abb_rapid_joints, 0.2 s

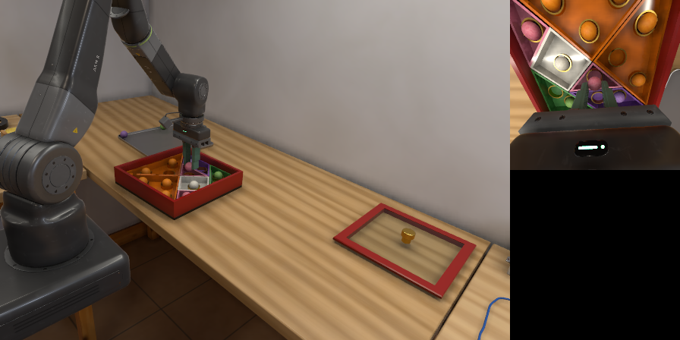R joints -21 37 99 0 44 16, 491 92 59, 0 0 -100, -8 100 0, 24. Torso joints 485. Base. Camera -121 -704 538, 67 59 -44, 69 -72 9
MoveAbsJ [-20.5,37.3,98.7,0.1,43.8,16.1], vmax, fine, tool0;
g_MoveTo 24.4;
Set_torso [484.7];
Set_base [0.0,0.0,0.0];

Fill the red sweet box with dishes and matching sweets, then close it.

MoveAbsJ [-20.4,39.2,99.2,0.2,41.2,16.0], vmax, fine, tool0;
g_MoveTo 22.5;
Set_base [0.0,-0.1,0.0];
